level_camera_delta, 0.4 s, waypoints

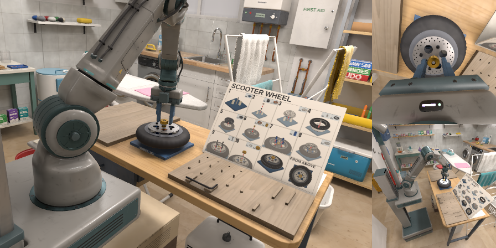R -44 370 1011, 0 100 0, 98 0 -22, 38. Base. Camera 482, 4 35 94, 99 -10 0

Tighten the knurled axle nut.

R498500501500500500462 B500500500
